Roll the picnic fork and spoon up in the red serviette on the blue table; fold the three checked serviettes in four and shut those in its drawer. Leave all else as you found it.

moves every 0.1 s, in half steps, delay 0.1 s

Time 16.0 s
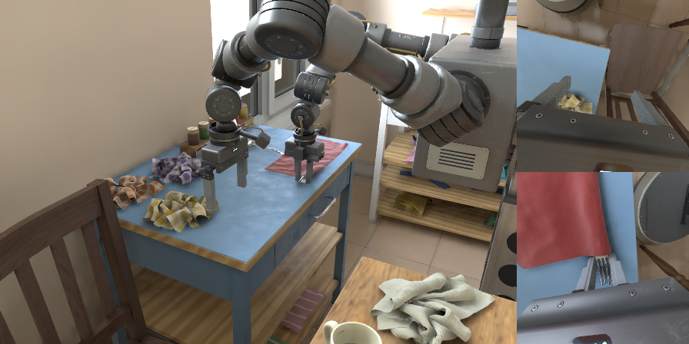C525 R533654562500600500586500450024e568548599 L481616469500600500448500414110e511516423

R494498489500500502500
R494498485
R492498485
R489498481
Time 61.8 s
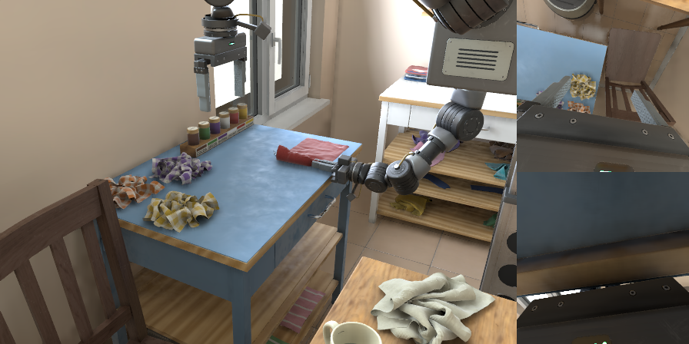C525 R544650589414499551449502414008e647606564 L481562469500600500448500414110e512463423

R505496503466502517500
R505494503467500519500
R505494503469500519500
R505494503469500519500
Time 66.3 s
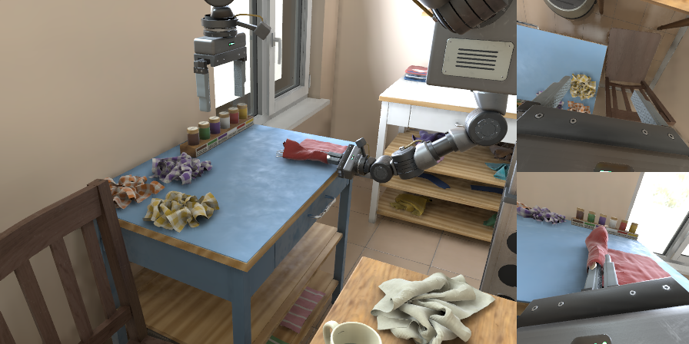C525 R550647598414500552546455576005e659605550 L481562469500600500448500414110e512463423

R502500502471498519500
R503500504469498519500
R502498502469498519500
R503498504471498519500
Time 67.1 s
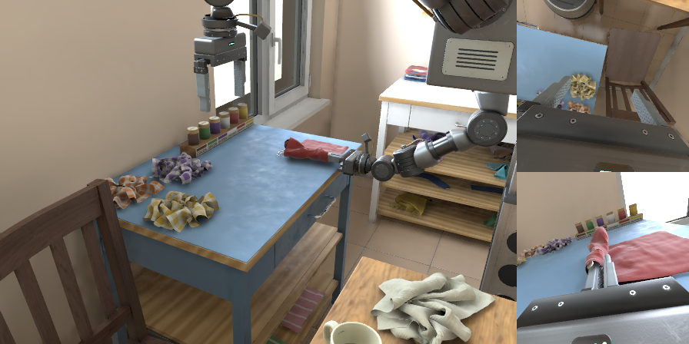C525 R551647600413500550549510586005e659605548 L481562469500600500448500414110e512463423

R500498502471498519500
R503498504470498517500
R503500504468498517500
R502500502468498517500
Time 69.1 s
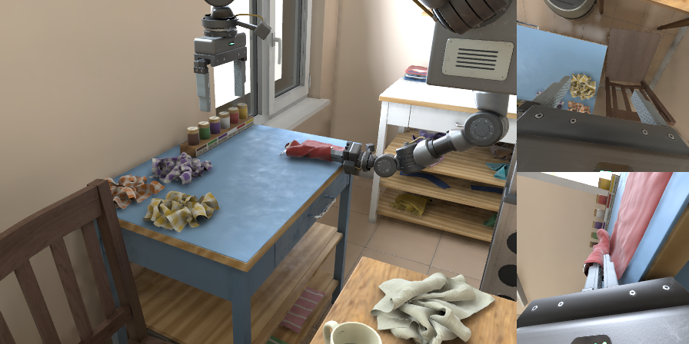C525 R552647602411500546519591538005e657604545 L481562469500600500448500414110e512463423

R503500504474498512500
R505500505468500517500
R503500504468500517500
R503500504468502517500e503500504
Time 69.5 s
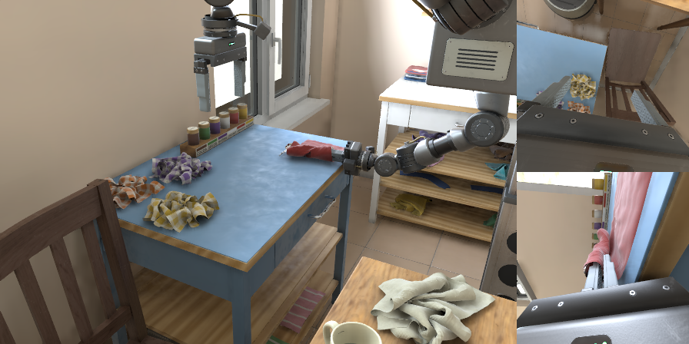C525 R553647603411500546512597523005e658604545 L481562469500600500448500414110e512463423

R503500506468502517500
R505500505470500517500
R503498506470500517500
R503500504468500517500e502500502
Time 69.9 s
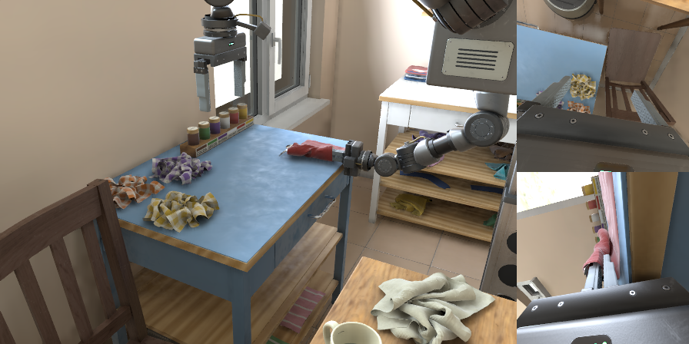C525 R553647604411500546500600499005e658604545 L481562469500600500448500414110e512463423

R503500504468502517500e507500505
R505500505470502517500
R503498504468502517500
R503500504468500517500e500500498
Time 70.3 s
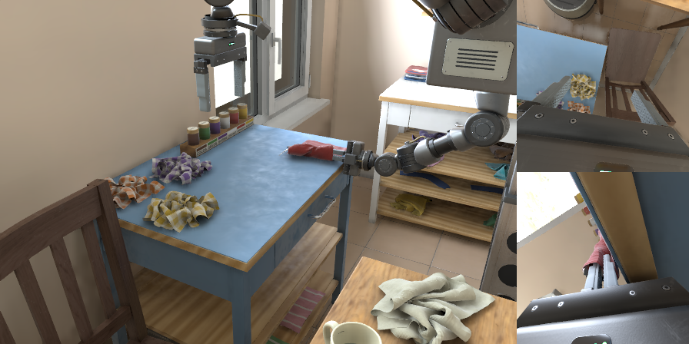C525 R554647605412500547487596476005e658604546 L481562469500600500448500414110e512463423

R503500506470500517500e505502505
R505500505470502517500
R505498503468502517500
R503500504469500519500e500498502
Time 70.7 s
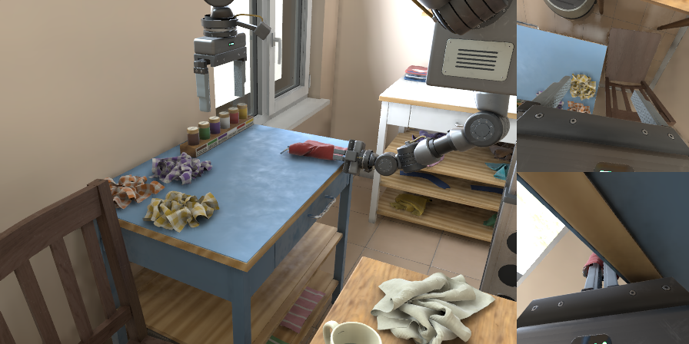C525 R555647606412500548476586455005e658604545 L481563469500600500448500414110e512463423

R503500506471500519500e505500509
R503500506470502517500
R505500503468502515500
R503502504468500517500e502500500
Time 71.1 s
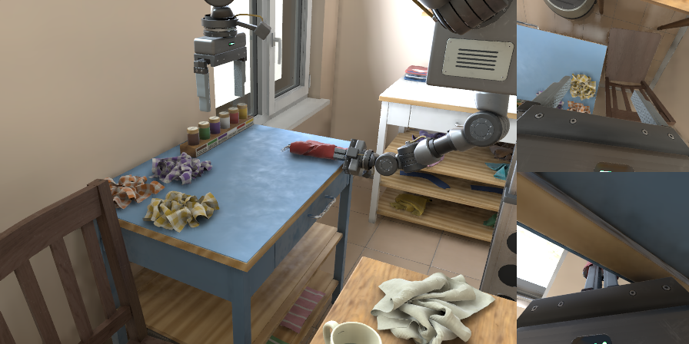C525 R555647607412499548465569437005e658604546 L481562469500600500448500414110e512463423

R503502504468500517500e507500509
R503502506468500517500
R505502505468500515500
R503502504468500515500e502500498
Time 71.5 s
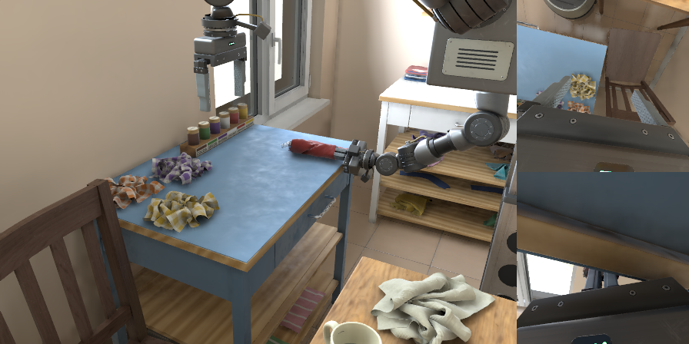C525 R556647608413499549457547423005e658604546 L481562469500600500448500414110e512463423

R503500504468502517500
R503500504468502517500e502500500
R503500504468500517500
R503500506470500517500
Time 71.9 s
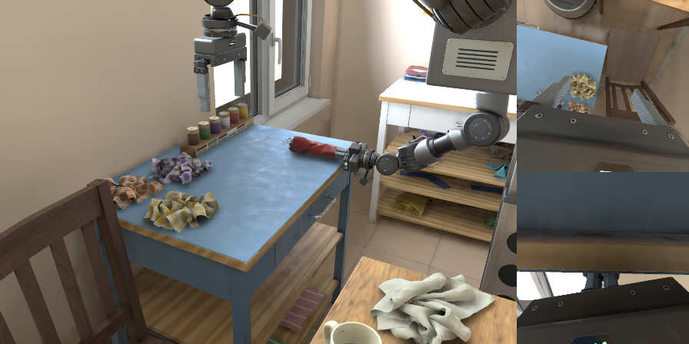C525 R557647608413500550452525416005e658604545 L481562469500600500448500414110e512463423

R503500506472500514500e502500502
R502500502481500509500
hold
hold
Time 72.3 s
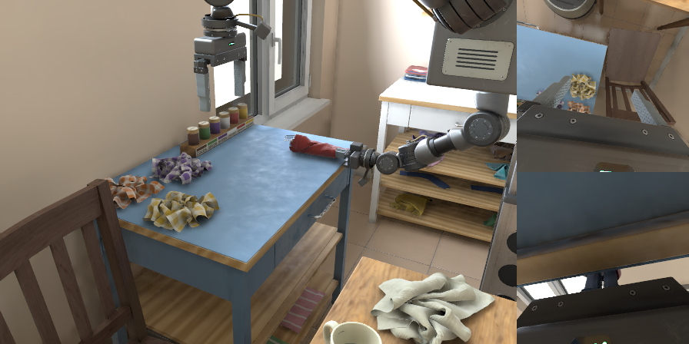C525 R557647609413500550450500413005e658604546 L481562469500600500448500414110e512463423

R500502500
hold
hold
R500502502498500500500
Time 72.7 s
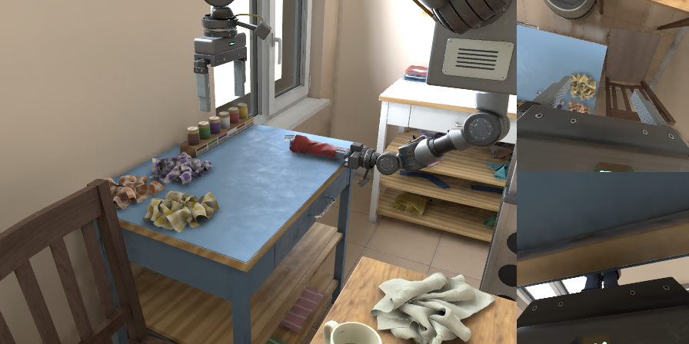C525 R557647609413500550450500413005e658604546 L481562469500600500448500414110e512463423

R500506502496500501500
R500508502496500501500
R500508502496500501500
R501508504494500503500
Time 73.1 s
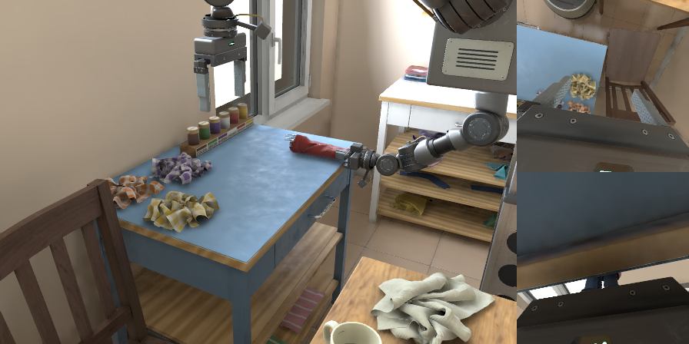C525 R557648609413500550450498413005e657604546 L481562469500600500448500414110e512463423

R503508504494500501510
R502506502496500501507
R500502502
hold
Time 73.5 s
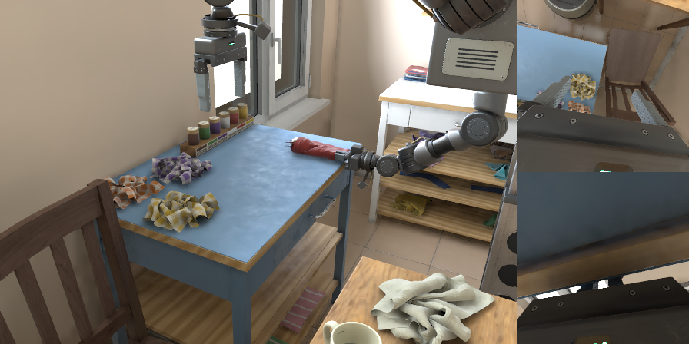C525 R558650610413500550450494413015e657605547 L481562469500600500448500414110e512463423

hold
hold
hold
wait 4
R504500497
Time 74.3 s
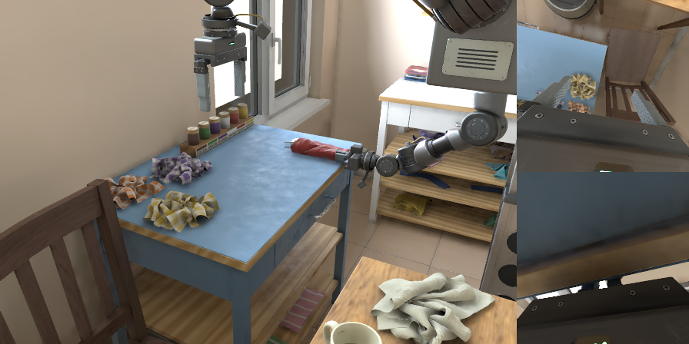C525 R558650610413500550450494414012e657605547 L481562469500600500448500414110e512463423

R507500495
R509500495
R511500494
R511500494
